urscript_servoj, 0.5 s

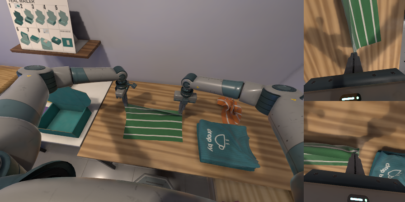R joints 72 23 -98 84 -101 76 62, 607 -104 953, -9 0 -100, 1 -100 0, 2. L joints 71 42 -97 88 79 -74 -41, 602 288 953, -9 1 -100, -100 -1 9, 2. Torso joints 932. Base. Head 10 52. Camera 132 14 1649, 60 11 -79, 17 -98 0
servoj([1.2596, 0.4034, -1.7150, 1.4627, -1.7596, 1.3230, 1.0904]) # right
rq_move(250) # right
servoj([1.2464, 0.7362, -1.6955, 1.5436, 1.3856, -1.2885, -0.7177]) # left
rq_move(251) # left
set_torso([0.932])
set_base([0.000, 0.000, 0.0000])
set_head([0.1739, 0.9092])

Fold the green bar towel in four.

servoj([1.2577, 0.4024, -1.7168, 1.4610, -1.7706, 1.3162, 1.0970]) # right
rq_move(252) # right
servoj([1.2421, 0.7361, -1.6947, 1.5403, 1.3771, -1.2775, -0.7184]) # left
rq_move(254) # left
set_base([0.000, 0.000, -0.0002])
set_head([0.1738, 0.9080])
